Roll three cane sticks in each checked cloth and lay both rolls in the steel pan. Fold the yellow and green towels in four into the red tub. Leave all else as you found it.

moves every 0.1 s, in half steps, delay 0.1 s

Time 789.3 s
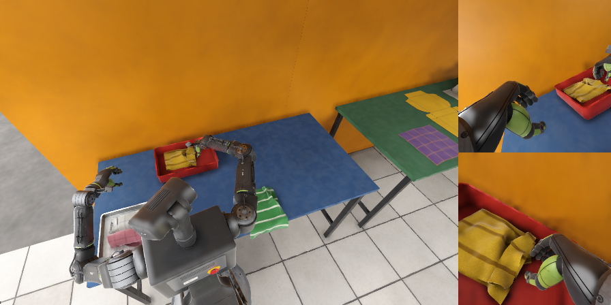C549 R446771489480598493469500595034t515522624i521571626m504572626r488572622l473574609e518699422 L357728410524585547521543412045t515483625i521423625m504423625r488423622l473421609e349749310

R503506499
R501504498
R501504498502500501500
R501504498
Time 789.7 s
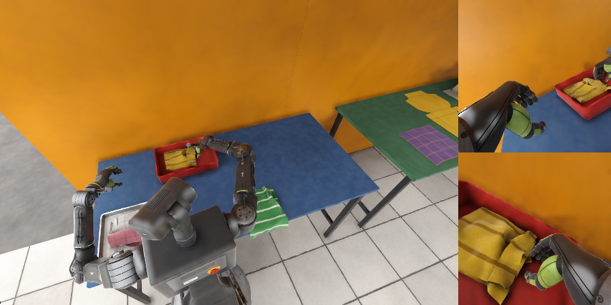C549 R446772489480598494469500595034t515522624i521571626m504572626r488572622l473574609e518700422 L357728410524585547521543412045t515483625i521423625m504423625r488423622l473421609e349749310

R501504498
R501504498
R501504498
R501504498
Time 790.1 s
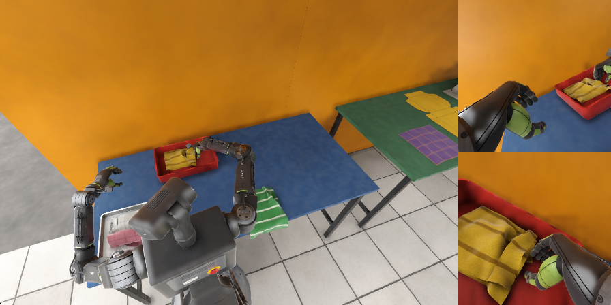C549 R446774489480598494469500595034t515522624i521571626m504572626r488572622l473574609e518701422 L357728410524585547521543412045t515483625i521423625m504423625r488423622l473421609e349749310

R501504498
R501506498
R501508498
R501498498
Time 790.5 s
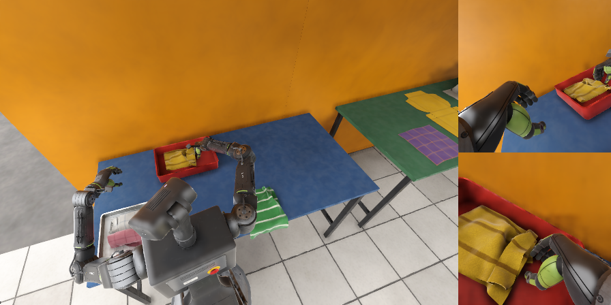C549 R445774489480598495470499595033t515522624i521571626m504571625r488571621l473574609e517702422 L357728410524585547521543412045t515483625i521423625m504423625r488423622l473421609e349749310

R503496497m500501500
hold
hold
hold
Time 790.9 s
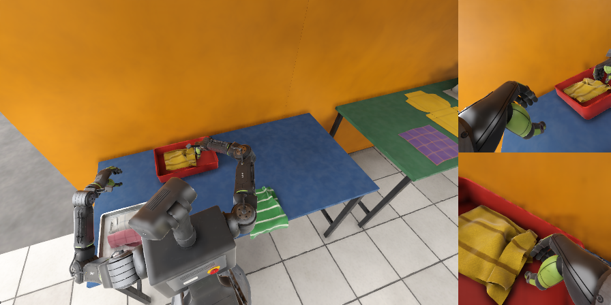C549 R446774489480598494469500595034t515522624i521571626m504572625r488572622l473574609e517701422 L357728410524585547521543412045t515483625i521423625m504423625r488423622l473421609e349749310

R501498498
R501498498
R501494496
R501492496
R498494493
R495498492
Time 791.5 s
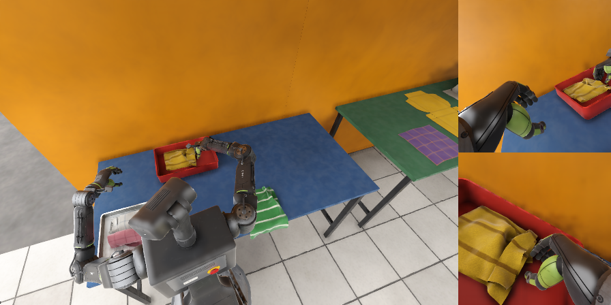C549 R446774489480598494469500595034t515522624i521571626m504572625r488572622l473574609e518701422 L357728410524585547521543412045t515483625i521423625m504423625r488423622l473421609e349749310

R497502492
R500502496
R501502498
hold
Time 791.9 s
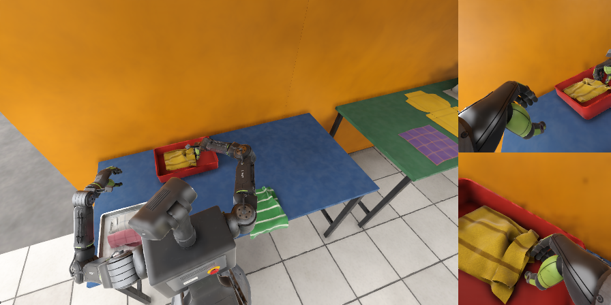C549 R445774488480598494469500595034t515522624i521571626m504572625r488572622l473574609e517701422 L357728410524585547521543412045t515483625i521423625m504423625r488423622l473421609e349749310

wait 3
R501500498
R501502498
Rr500501500
R501502496
hold
Rm500500501
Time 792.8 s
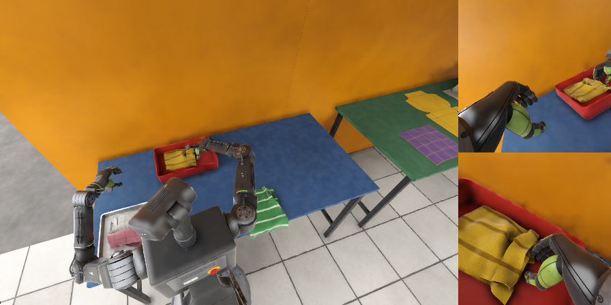C549 R445774488480598494470499595034t515522624i521571626m504572625r487572621l473574609e517701422 L357728410524585547521543412045t515483625i521423625m504423625r488423622l473421609e349749310

hold
Rt500501500i500497500r500500501l500499500
Rt500505500i500494500m500495500r500495500l500495500
R502504494i500494500
R504504491t500505500i500493500m500495500r500494500l500495500
R504502489t500504500i500493500m500495500r500495500l500495500
